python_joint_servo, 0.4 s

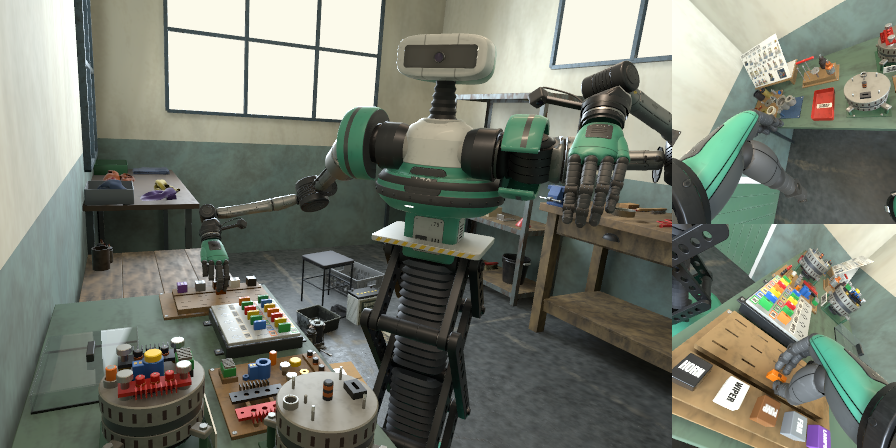R joints -34 40 46 77 94 -87 -103, 188 -558 49, 5 6 -100, 58 81 8, 15, tips 15 32 124, 24 62 125, 6 62 125, -10 41 66, -22 39 59. L joints 71 96 -41 130 88 -79 37, 379 330 439, 0 0 -100, -100 0 0, 96, tips 15 12 123, 21 -106 124, 4 -106 125, -13 -107 122, -28 -104 102. Torso joints 348. Base. Camera 1162 345 554, -86 -46 -22, -49 87 6
right.servo_j([-0.595, 0.704, 0.797, 1.343, 1.645, -1.525, -1.791])
right.gripper.move(0.015)
right.move_thumb(0.015, 0.032, 0.124)
right.move_index(0.024, 0.062, 0.125)
right.move_middle(0.006, 0.062, 0.125)
right.move_ring(-0.010, 0.041, 0.066)
right.move_little(-0.022, 0.039, 0.059)
left.servo_j([1.239, 1.679, -0.723, 2.271, 1.535, -1.386, 0.640])
left.gripper.move(0.096)
left.move_thumb(0.015, 0.012, 0.123)
left.move_index(0.021, -0.106, 0.124)
left.move_middle(0.004, -0.106, 0.125)
left.move_ring(-0.013, -0.107, 0.122)
left.move_little(-0.028, -0.104, 0.102)
torso.move(0.348)
base.move(0.000, 0.000, 0.000)

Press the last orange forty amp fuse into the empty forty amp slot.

right.servo_j([-0.587, 0.703, 0.787, 1.331, 1.641, -1.519, -1.800])
right.gripper.move(0.006)
right.move_thumb(0.015, 0.037, 0.124)
right.move_index(0.023, 0.057, 0.125)
right.move_middle(0.006, 0.057, 0.125)
right.move_little(-0.021, 0.039, 0.059)
